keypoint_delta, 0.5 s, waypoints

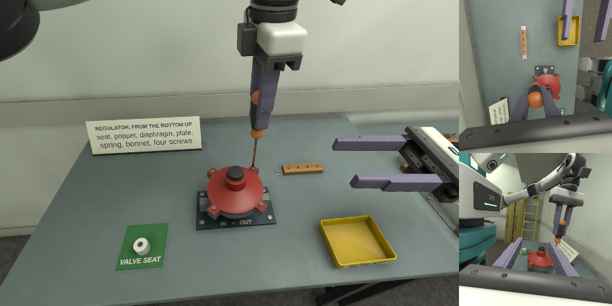R 201 250 224, -100 0 0, 0 0 100, 70. L 57 235 326, 0 100 0, 20 0 -98, 29. Base. Head 0 46. Camera 490, 0 72 70, 100 0 0

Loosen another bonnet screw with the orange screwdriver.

R500500500500500500500500500 L502500501475499536527499464 B500500500 E499500
